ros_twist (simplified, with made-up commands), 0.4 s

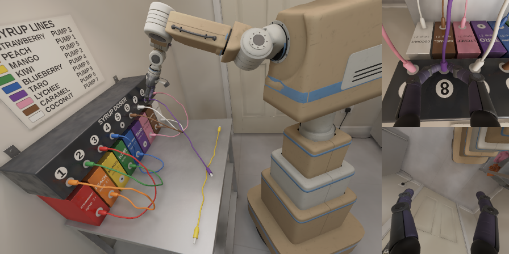R 272 -344 285, 0 0 -100, 0 100 0, 126, tips 0 -74 146, 0 74 147. L 432 658 244, 25 48 -84, -88 47 0, 12, tips 0 11 146, 0 -17 146. Base. Camera -477 569 609, 82 -8 -57, -25 -94 -22

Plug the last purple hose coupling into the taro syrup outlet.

right_twist: {linear: {x: -0.001, y: -0.001, z: 0.000}, angular: {x: 0.00, y: 0.00, z: 0.00}}
right_gripper: {position: 0.126}
right_thumb: {thumb_x: 0.000, thumb_y: 0.000, thumb_z: 0.000}
right_index: {index_x: 0.000, index_y: 0.000, index_z: 0.000}
left_twist: {linear: {x: -0.054, y: -0.078, z: 0.084}, angular: {x: -0.11, y: -0.01, z: 0.08}}
left_gripper: {position: 0.042}
left_thumb: {thumb_x: 0.000, thumb_y: 0.041, thumb_z: 0.000}
left_index: {index_x: 0.000, index_y: -0.026, index_z: 0.002}
cmd_vel: {linear: {x: 0.000, y: -0.001}, angular: {z: 0.000}}
